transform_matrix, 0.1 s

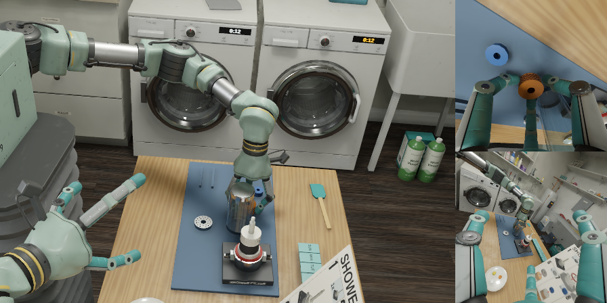R 385 -226 344, 43 90 -12, 90 -43 1, 142, tips 0 -82 147, 71 41 147, -71 41 147. L 588 180 28, 0 -16 -99, 90 -44 7, 44, tips 0 30 147, 26 -15 147, -26 -15 147. Camera 582 -799 899, -5 81 -59, 99 11 7
right matrix: 0.047 0.902 0.429 0.385 0.111 -0.432 0.895 -0.226 0.993 0.005 -0.121 0.344; gripper: 0.142; thumb: 0.000 -0.082 0.147; index: 0.071 0.041 0.147; middle: -0.071 0.041 0.147
left matrix: 0.444 0.896 -0.002 0.588 0.884 -0.439 -0.158 0.180 -0.142 0.068 -0.987 0.028; gripper: 0.044; thumb: 0.000 0.030 0.147; index: 0.026 -0.015 0.147; middle: -0.026 -0.015 0.147

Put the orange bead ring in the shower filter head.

right matrix: 0.046 0.902 0.429 0.385 0.112 -0.432 0.895 -0.226 0.993 0.007 -0.121 0.344
left matrix: 0.444 0.896 -0.002 0.588 0.885 -0.439 -0.157 0.180 -0.142 0.068 -0.988 0.028; gripper: 0.023; thumb: 0.000 0.023 0.146; index: 0.020 -0.012 0.146; middle: -0.018 -0.010 0.147
